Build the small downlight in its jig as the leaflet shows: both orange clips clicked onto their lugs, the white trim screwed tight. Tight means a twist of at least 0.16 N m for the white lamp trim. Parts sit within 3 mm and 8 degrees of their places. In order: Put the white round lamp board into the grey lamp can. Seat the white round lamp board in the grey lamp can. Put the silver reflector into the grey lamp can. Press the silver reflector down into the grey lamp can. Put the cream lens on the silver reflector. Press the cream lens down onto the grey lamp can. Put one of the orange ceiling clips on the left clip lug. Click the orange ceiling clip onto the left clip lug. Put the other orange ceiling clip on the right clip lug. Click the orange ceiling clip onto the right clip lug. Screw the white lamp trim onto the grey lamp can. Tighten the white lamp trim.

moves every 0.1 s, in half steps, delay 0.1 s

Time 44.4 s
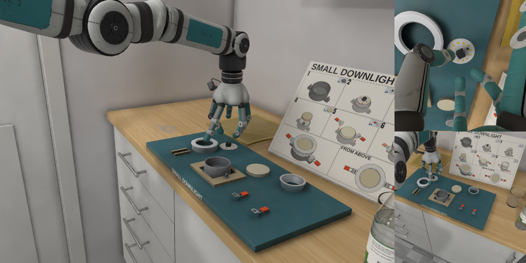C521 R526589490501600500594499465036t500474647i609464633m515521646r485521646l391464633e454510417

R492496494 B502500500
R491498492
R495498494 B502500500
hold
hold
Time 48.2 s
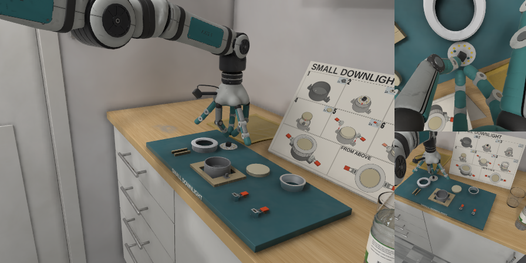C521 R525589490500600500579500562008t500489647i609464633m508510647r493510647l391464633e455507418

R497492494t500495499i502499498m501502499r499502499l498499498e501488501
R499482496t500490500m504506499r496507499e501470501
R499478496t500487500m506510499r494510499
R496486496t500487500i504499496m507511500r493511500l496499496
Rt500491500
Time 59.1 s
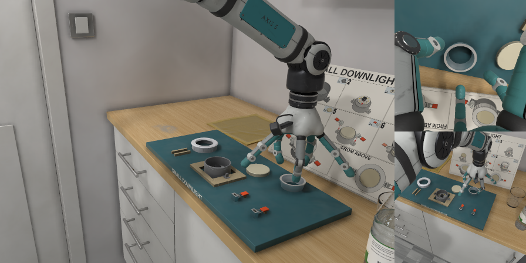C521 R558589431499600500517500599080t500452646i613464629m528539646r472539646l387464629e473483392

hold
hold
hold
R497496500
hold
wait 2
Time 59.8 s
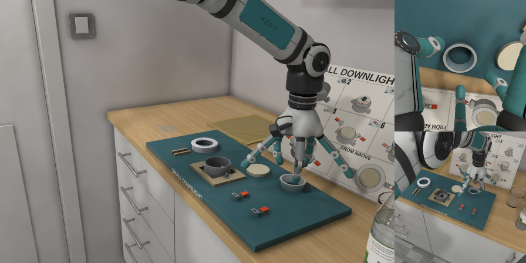C521 R558589431500600500517500599080t500452646i613464629m528539646r472539646l387464629e473483392

R499506499t500503500m498497500r501498500
R500516497t500504500m497496500r502496500
R500524497t500504500
R500526497t500504500m497496500r503497500
R497522497t500504500m497496500r503497500
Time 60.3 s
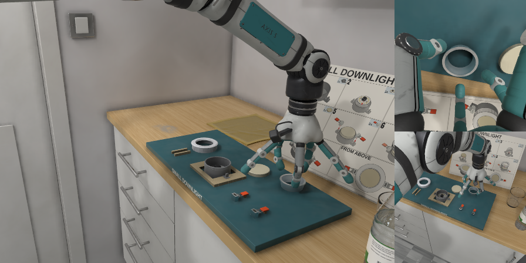C521 R558593431500600500517500599072t500456646i613464629m526535646r474536646l387464629e474486392

R497512497t500504500m497496500r503497500
R497504497t500504500m497496500r502497500
Rt500504500m497496500r502497500
Rt500504500m497496500r502497500
Rt500504500m497496500r502497500
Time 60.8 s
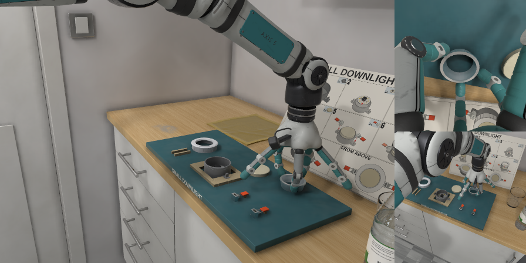C521 R558596431500600500517500599059t500462646i613464629m522530647r477532646l387464629e474489392

Rt500499500m500501500r502497500
Rm500500499r502497500
Rt500503499i499500501m498497499r501499500l501500501
Rt500508498i496501504m496494498r502497499l504501504
Rt500511497i494502505m495492498r503496498l506502505
Ri494502505r503495498l506502505
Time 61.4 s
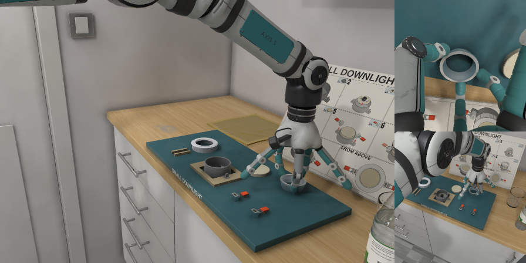C521 R558596431500600500517500599056t500463646i612464630m520528646r479529646l388464630e474489392

Ri494502505l506502505
Ri494502505m495492497l506502505
Ri494502505l506502505
Ri494502504l506502504
Ri494502504m496492497l505502504
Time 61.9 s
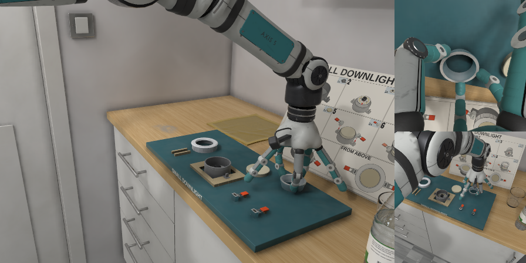C521 R558596431500600500517500599055t500464646i603467638m520528647r479529646l397467638e474489392

hold
R497486497i495501503l503501502
R492472500500504500500l499500499
R477456507500518500500
R455450516500534500500
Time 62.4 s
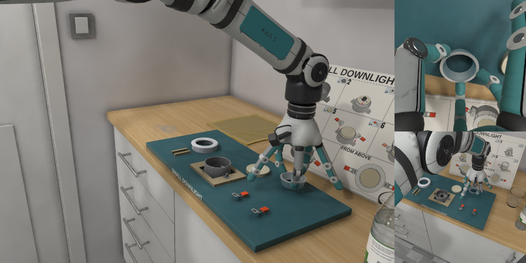C521 R557593431500600500518500598055t500464646i595469643m520528647r479529646l404469643e474486392

R429462526500552500500
R407484534500566500500
R399496540500572500500
R399496540501574501500
R400498538501576501500
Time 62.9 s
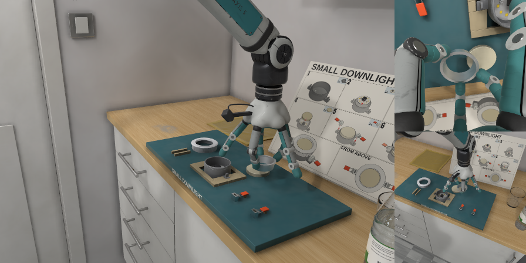C521 R538586439501600500563499578055t500464646i594469643m520528647r479529646l404469643e465466396

R403498536501572501500
R419498529500560503500
R444500521500544503500
R471510510500524500500
R487520501500508500500
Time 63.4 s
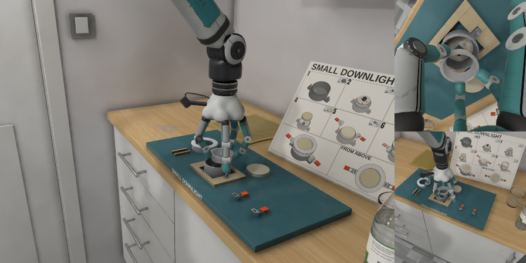C521 R516586449500600500595500530055t500464646i594469643m520528647r479529646l404469643e455456402

R496520498
R499514499
R500506497
hold
hold
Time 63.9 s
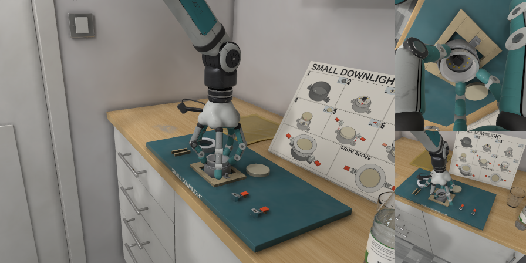C521 R514591449500600500596500527055t500464646i594469643m520528647r479529646l404469643e456458403

hold
Rt500504499m498496499r502498499l498499499
Rt500501500m500499500r500499500l499500500
R499498499500502500500t500499500m500501500r500501500
Rm500501500r499501500
Rt500499500m501501500r499501500
Rt500499500i501500499m501501500r499501500l498499499
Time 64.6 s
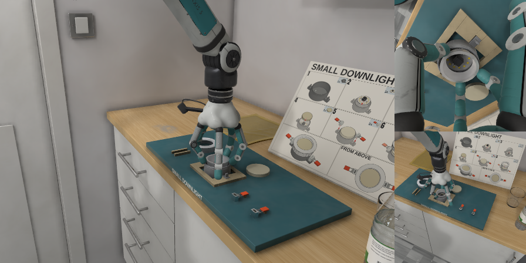C521 R514591449500600500597500526058t500462647i594469643m521530647r478530646l405470644e456458403

Rt500495500i503499498m503504500r497503500l496498497
Rr498503500
Rt500497500i505498497m503503500l494498496
Ri510497493l490497493
R499496496t500499500i512497492m501501499r499501500l491497493
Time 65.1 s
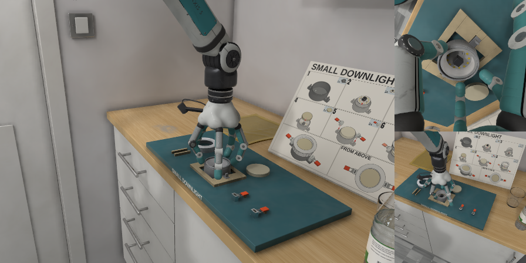C521 R514591449500600500597500526067t500458647i598467640m524534647r476533646l400468640e456458403

R500490497t500496500i511497492m503504499r497504500l491497492
R506484497500504500500t500493500i508498494m504506500r495506500l493497494
R526482499500518500500r496505500l493497494
R552486499501536499500t500497500i502499498l493498494
R582494499500554500500i502499498l496499497
